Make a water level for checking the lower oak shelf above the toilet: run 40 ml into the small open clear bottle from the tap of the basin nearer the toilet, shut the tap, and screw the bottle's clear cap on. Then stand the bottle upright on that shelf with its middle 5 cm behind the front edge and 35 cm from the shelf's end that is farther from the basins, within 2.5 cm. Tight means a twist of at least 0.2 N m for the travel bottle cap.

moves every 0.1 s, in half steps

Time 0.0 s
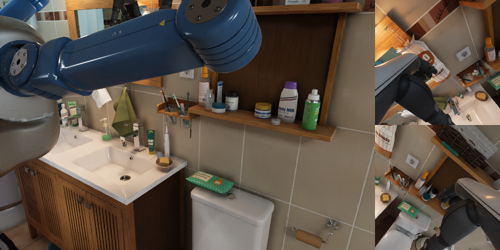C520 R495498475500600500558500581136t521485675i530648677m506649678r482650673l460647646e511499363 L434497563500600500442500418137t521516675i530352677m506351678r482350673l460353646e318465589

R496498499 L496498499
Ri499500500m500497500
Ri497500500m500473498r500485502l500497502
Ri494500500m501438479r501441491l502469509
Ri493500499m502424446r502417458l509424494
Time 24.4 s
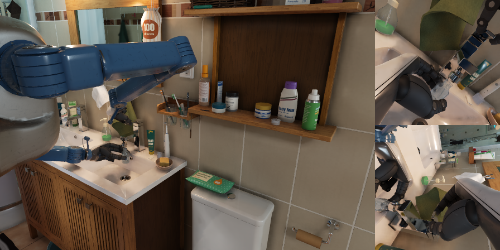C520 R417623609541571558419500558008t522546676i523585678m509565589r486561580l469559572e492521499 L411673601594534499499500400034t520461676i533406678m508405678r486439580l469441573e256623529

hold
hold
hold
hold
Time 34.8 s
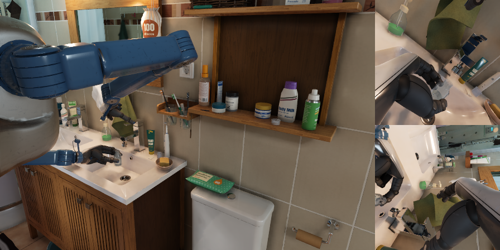C520 R411616601541570558419500558136t521484675i534649677m509649678r486557594l470555585e493516498 L401673592594534499499500400034t521461676i533406678m509406677r486439580l469441573e250626511

R517488481497506504500t500511502i500495501m500493500
R535476463494512509500t500513501i500492501m500490500
R554462446492520513500t500511500i500492500m500490500e541470450
R568456432489526516500t500510500i501496498m500490500e547460437 L501494494
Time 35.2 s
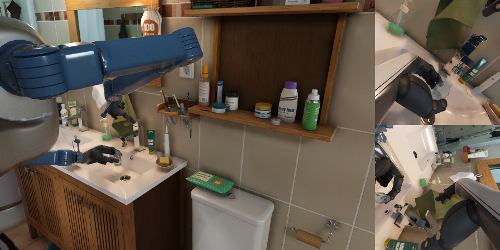C520 R416613596541574553422498563120t521497677i533637680m509640678r486557594l470555585e498513491 L401673592594534498499500400034t521461676i533406678m509406677r486439580l469441573e250626511

R578450424486528520500t500510500m500490500e554454420 L499476484e494494499
R585446419484532522500t500511500i500497499m500489500e556450408 L497456469
R587444415484534522500t500511500i500493500m500489500e551448401 L499440455
R587444415484534522500t500511500i500490500m500489500e546446394 L504430450
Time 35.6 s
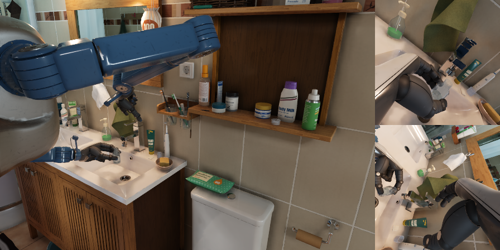C520 R435601577538585536441493580094t521512677i534631678m509625678r486557594l470555585e511504471 L401665587594534499499500400034t521461676i533406678m509406677r486439580l469441573e245622512

R587444415484532522500t500509500i500490500m500490500e539448389 L516424450500502500500
R589444416482532521500t500509500i500490500m500490500e534452382 L528422452500506500500
R591446416482534521500t500508500i500490500m500489500e526454381 L538424456500508498500
R591446416482534521500t500508500i500489500m500489500e519458377 L543426459500508498500
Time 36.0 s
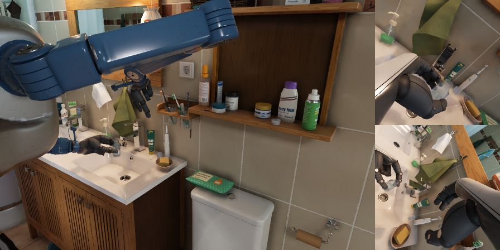C520 R453590558529594519462493592069t521524677i534618678m509611678r486557594l470555585e520495444 L406649577594534497497500400034t521461676i533406678m509406677r486439580l469441573e242618520

R591446416485536520500t500508500i500489500m500494500e515468377 L549428460500508500500
R593450416487538518500t500502500i500489500m500495500e511482376 L551430460500508500500
R597458419489544514500t500502500i500495500m500496500e507498384 L556436459502510500500
R600466424494550511500t500502500i500495500e504512393 L558442457502510500500
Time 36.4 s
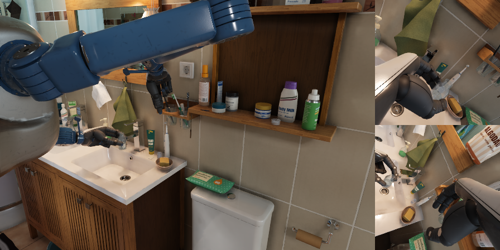C520 R470582542519598506485496599053t521530677i534605678m509604678r486557594l470555585e523492415 L416636569594534493493500400034t521461676i533406678m509406677r486439580l469441573e248618530

R603470428499556508500i500498500m500499500e500520401 L562448456500508498500
R605476432499558504500t501509498i500495499m500496499r500501497l500501497e498522415 L566454454500508498500
R603478432499558504500t500501500i500499500m500499500r500500501l500501500e494522426 L569458453500508500500
R600476434500558502500i500499500m500501500r500500501l500500501e493522434 L568460455500508500500
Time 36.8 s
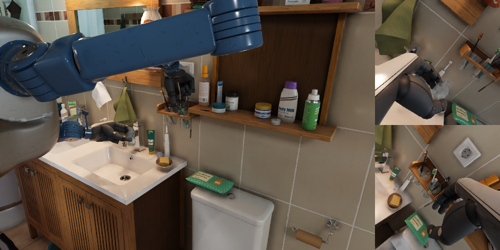C520 R495575525512599500531496595043t522536676i534601678m509599677r486557592l470556583e522498393 L432625558593534488487500401034t521461676i533406678m509406677r486439580l469441573e261623535

R600476434500558502500e492522440 L568462455500508500500
R602476434502558502500t500498500e491522448 L566462454500508500500
R602476434502560502500e491518456 L566460454500508500500
R602476434500560502500e492514462 L566460454500506500500
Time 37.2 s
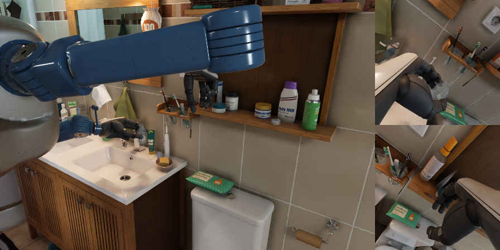C520 R514572512508600499564495577048t521532677i534601678m509601678r486557594l470555585e520504378 L446618550592534484483500402034t521461676i533406678m509406677r486439580l469441573e278628538

R600476434500558502500e492514472 L566460454500506500500
R602476434500558502500e494512477 L566460454500508500500
R603476432500558502500e495508483 L568460457500508498500
R602476434500558502500e497506491 L566462454500506500500
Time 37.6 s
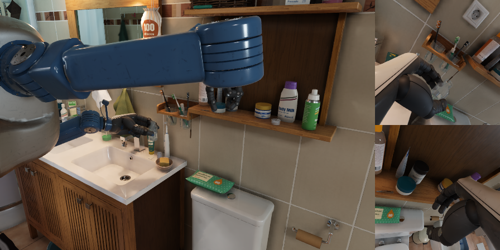C520 R539567496502600500592498538048t521532677i534601678m509602678r486557594l470555585e517509371 L463610538592534479477500403034t521461676i533406678m509406677r486439580l469441573e297631538

R605480443500558502500e501494504 L566460454500506500500
R609488455500558502500e508486526 L566460454500508500500
R617498477498558500500e515468553 L566460456500508500500
R622508500496556497500e521458579 L566460456500506500500e594486510
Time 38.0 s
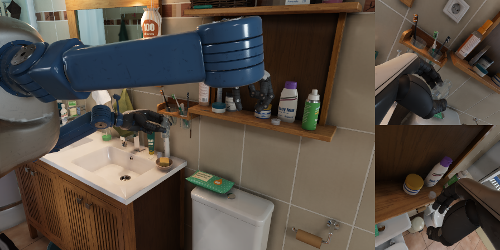C520 R562565486498600501600502496048t521532677i534601678m509602678r486557594l470555585e518507373 L478601528590534474472500404034t521461676i533406678m509406677r486439580l469441573e317631538

R613512517497546495500e521458591 L566462456500506500500e592482507
R595518524497534495500 L566460456500506500500e591482499
R571516526499520494500e516490572 L564460454500508500500e588482493
R545512524e513510553 L560460455e583482490
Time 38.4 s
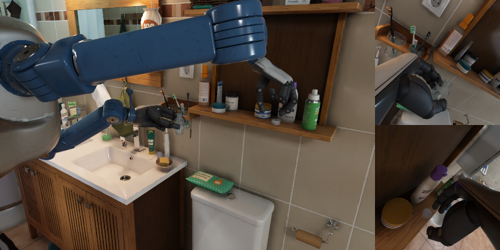C520 R584569491498600500596502471048t521532677i534601678m509602678r486557594l470555585e522501389 L494594519589535470468500405034t521461676i533406678m509406677r486439580l469441573e336628538

R520506514e509512530 L549466462502504498500e568482491
R503498505501500496500 L536474469500504498500
L516484487
hold
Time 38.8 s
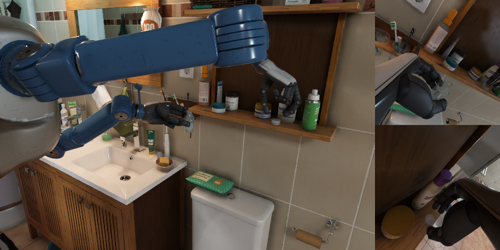C520 R587570492499600500595500470048t521532677i534601678m509602678r486557594l470555585e523502392 L503589512588534468466500406034t521461676i533406678m509406677r486439580l469441573e346625536

L495498503500500500500
hold
R498498500
hold
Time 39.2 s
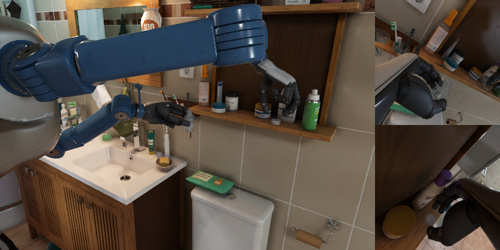C520 R587570493500600500595500470048t521532677i534601678m509602678r486557594l470555585e523502392 L503589513588534468466500406034t521461676i533406678m509406677r486439580l469441573e346625536

R496498499 L494498499
R496498501 L492496499
L492496501
hold
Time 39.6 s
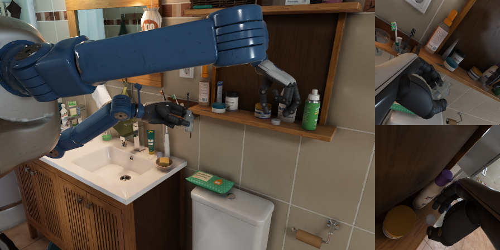C520 R587570493500600500595500470048t521532677i534601678m509602678r486557594l470555585e523502393 L502589512588534468466500406034t521461676i533406678m509406677r486439580l469441573e346625536

hold
hold
R498500500
R498502498
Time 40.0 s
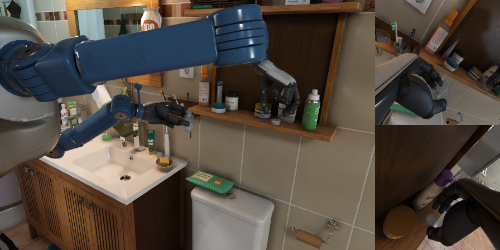C520 R587571493500600500595500470048t521532677i534601678m509602678r486557594l470555585e523503393 L502589513588534468466500406034t521461676i533406678m509406677r486439580l469441573e346625536

R498506498
R498506498500502500500
R501506496
R501506496
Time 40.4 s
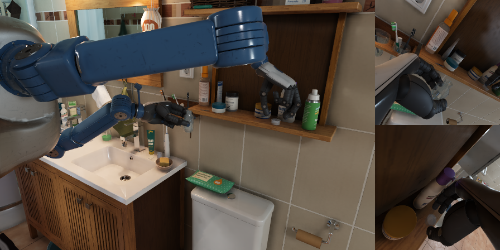C520 R588573493500600500595500469048t521532677i534601678m509602678r486557594l470555585e523503393 L502589513588534468466500406034t521461676i533406678m509406677r486439580l469441573e346625536

R500508498
R498508498
R496508497
R496508499
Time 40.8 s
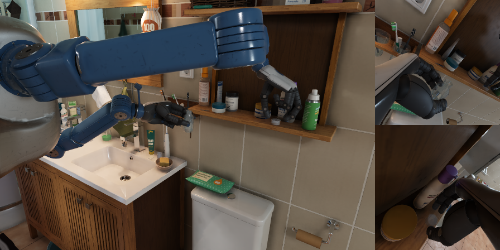C520 R588575492500600500595500469048t521532677i534601678m509602678r486557594l470555585e523504393 L502589513588534468466500406034t521461676i533406678m509406677r486439580l469441573e346625536

R496508499
R496508499
R496508499
R496506499
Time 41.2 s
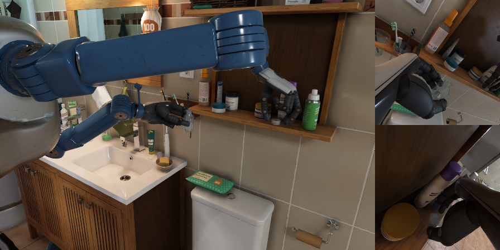C520 R588578492500600500595500469048t521532677i534601678m509602678r486557594l470555585e523505393 L502589513588534468466500406034t521461676i533406678m509406677r486439580l469441573e346625536

R496506499
R496508499
R496510499
R496496499
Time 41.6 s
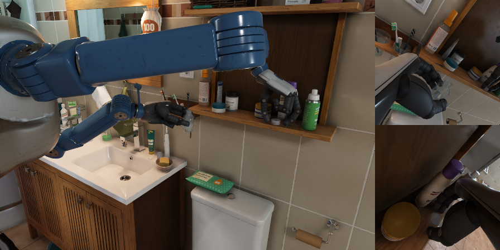C520 R588579492500600500595500469048t521532676i534601678m509602678r486557594l470555585e524505393 L502589512588534468466500406034t521461676i533406678m509406677r486439580l469441573e346625536

hold
hold
hold
hold
